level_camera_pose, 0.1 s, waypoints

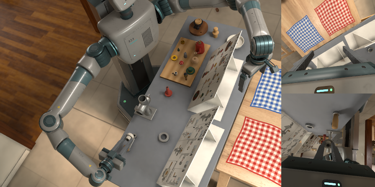R -335 1367 485, 44 39 81, -87 -3 49, 27. L 286 1190 669, 0 100 0, -78 0 -63, 128. Base. Camera 2275, -17 86 47, 98 19 0
R416842371544539581413497549027 L571797417500600500422500437128 B500500500

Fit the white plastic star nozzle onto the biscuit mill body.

R422842389547508588412499547001 L572798417500600500422500437128
